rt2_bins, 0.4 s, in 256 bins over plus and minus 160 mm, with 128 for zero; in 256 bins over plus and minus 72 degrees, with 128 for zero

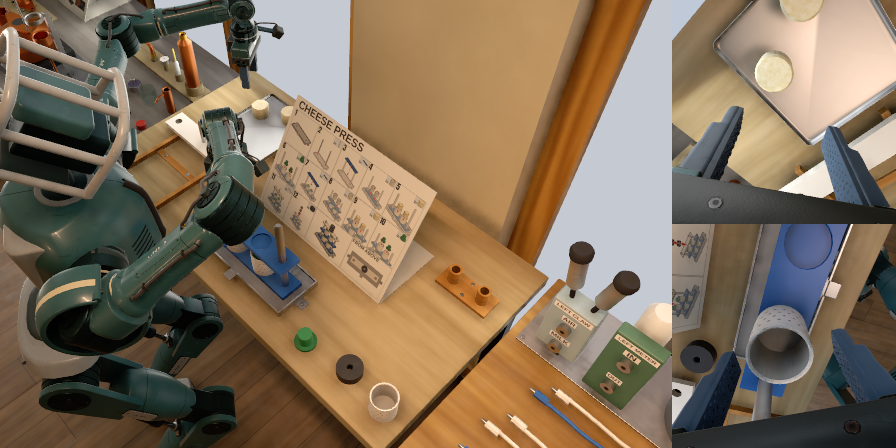R 312 80 196, 0 -1 -100, -50 -87 1, 75. L 419 535 154, -1 0 -100, -42 -91 1, 64. Base. Camera 305 -825 1213, 16 60 -78, 97 -25 0

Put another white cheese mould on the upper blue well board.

0 162 69 127 127 126 128 82 128 128 128 128 128 128 106 128 128 128
